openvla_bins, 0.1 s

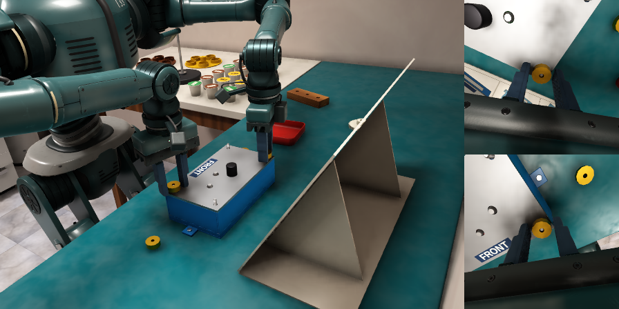R -113 58 749, 6 87 50, -79 35 -51, 34. L 72 -7 837, 7 87 49, 29 -49 82, 34. Base. Camera 487, -7 -87 -49

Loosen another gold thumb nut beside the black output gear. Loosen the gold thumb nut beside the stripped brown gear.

128 128 128 128 128 128 79 128 128 128 128 128 128 78 128 128 128
